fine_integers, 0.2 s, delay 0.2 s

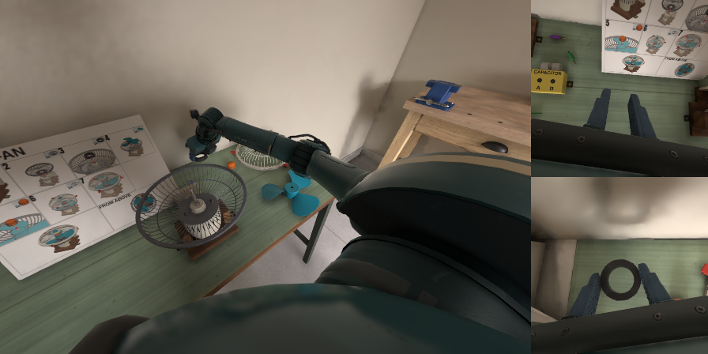R 697 -206 93, 57 15 -81, 25 -97 0, 54. L 484 296 267, 54 -8 -84, -14 -99 0, 27. Base. Head -38 43. Camera 94 -51 506, 57 -45 -69, -62 -78 0
69735,-20613,9277,-28934,-3708,-9402,5407,48377,29593,26687,29651,-2129,8826,2671,0,0,0,-6717,7576

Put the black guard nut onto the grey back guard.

69064,-20334,10378,-28936,-3699,-9371,4538,48382,29585,26686,29654,-2129,8825,2672,-19,-7,1,-6688,7563
